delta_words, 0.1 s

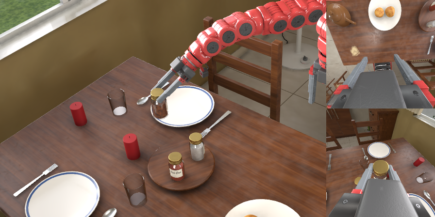R -137 957 1230, -77 57 -29, -36 -1 93, 43. L 334 866 996, 0 100 0, -72 0 69, 80. Camera 1272, -8 64 77, 99 12 0

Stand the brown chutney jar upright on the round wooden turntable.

R down 21 close 13 L down 22
